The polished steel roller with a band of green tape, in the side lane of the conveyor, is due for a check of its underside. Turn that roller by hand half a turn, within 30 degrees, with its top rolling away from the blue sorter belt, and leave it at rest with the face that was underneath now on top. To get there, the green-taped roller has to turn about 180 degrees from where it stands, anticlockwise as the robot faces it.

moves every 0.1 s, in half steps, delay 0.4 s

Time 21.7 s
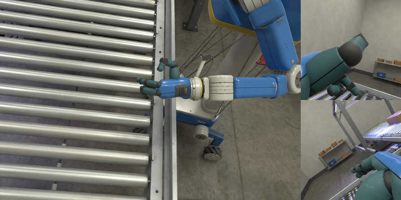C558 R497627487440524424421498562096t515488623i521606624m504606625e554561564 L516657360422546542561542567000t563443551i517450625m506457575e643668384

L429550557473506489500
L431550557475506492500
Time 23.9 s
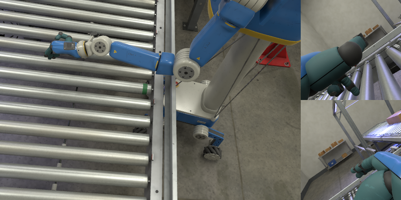C558 R497627487440524424421498562096t515488623i521606624m504606625e555560564 L436720420444583500582555516000t563443551i517450625m506457575e564689406

hold
L500498498
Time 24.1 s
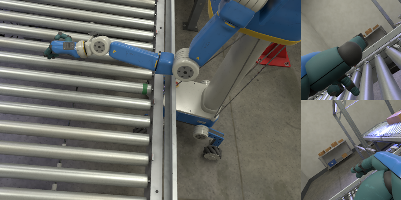C558 R497627487440524424421498562096t515488623i521606624m504606625e555560564 L436720421444583500582555516000t563443551i517450625m506457575e564689406

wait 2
L502500500
L502522500e495498495
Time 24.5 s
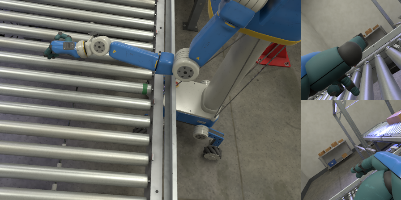C558 R497627487440524424421498562096t515488623i521606624m504606625e555560564 L436720421444583501582555516000t563443551i517450625m506457575e564689406

L502544498e493498503
L502556498
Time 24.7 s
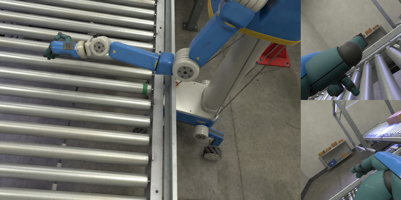C558 R497627487440524424421498562096t515488623i521606624m504606625e555560564 L436720420444583501582555516000t563443551i517450625m506457575e564689406

L502556500
L502548498
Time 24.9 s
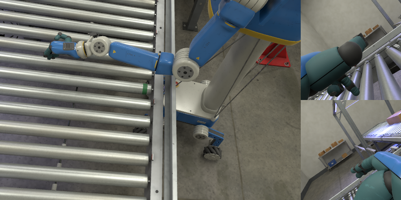C558 R497627487440524424421498562096t515488623i521606624m504606625e555560564 L436720420444583501582555516000t563443551i517450625m506457575e564689406

L503536492
L503522480
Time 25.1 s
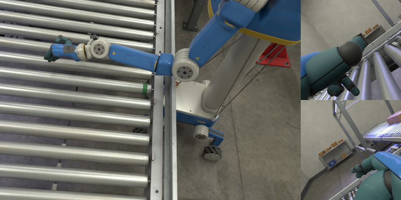C558 R497627487440524424421498562096t515488623i521606624m504606625e555560564 L436725420444583500582555516000t563443551i517450625m506457575e563689405

L501510472
L500502478
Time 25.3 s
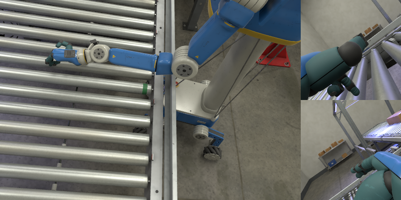C558 R497627487440524424421498562096t515488623i521606624m504606625e555560564 L436732420444583501582555516000t563443551i517450625m506457575e563689409

hold
hold
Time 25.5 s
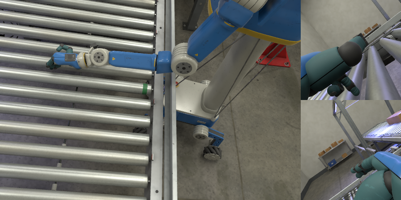C558 R497627487440524424421498562096t515488623i521606624m504606625e555560564 L436736419444583501582555516000t563443551i517450625m506457575e562689412

hold
L503496482
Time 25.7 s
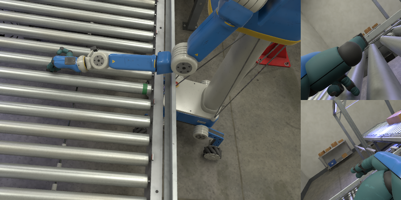C558 R497627487440524424421498562096t515488623i521606624m504606625e555560564 L436738417444583501582555516000t563443551i517451625m506457575e562689411

L502492476
L503488472
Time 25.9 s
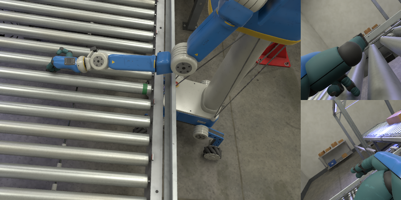C558 R497627488440524424421498562096t515488623i521606624m504606625e555560564 L436738417444583501582556516000t563443551i518451624m506457575e562689411

L504488468
L504494464
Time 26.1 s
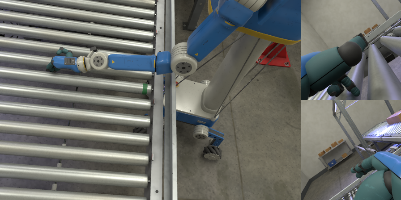C558 R497627488440524424421498562096t515488623i521606624m504606625e555560564 L436738417444583501582556516000t563443551i518451624m506457575e562689411

L505500462
L503508462i499498501
